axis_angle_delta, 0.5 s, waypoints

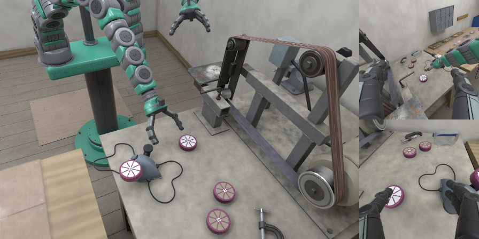R 849 38 910, 77 11 -62, 15 -99 2, 109, tips 0 -64 146, 12 63 147, -12 62 147. L 604 259 1185, 82 -50 -27, -57 -78 -28, 126, tips 0 75 145, 12 -74 147, -12 -74 147. Camera 1387 -300 1610, -58 42 -70, 51 85 8

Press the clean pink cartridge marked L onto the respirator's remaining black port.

right position: -2.0 8.4 -4.0; rotation: 0.09 0.19 0.98 11.4; gripper: 11.0; thumb: 0.0 0.0 0.0; index: 0.0 0.0 0.0; middle: 0.0 0.0 0.0
left position: 0.0 0.0 0.0
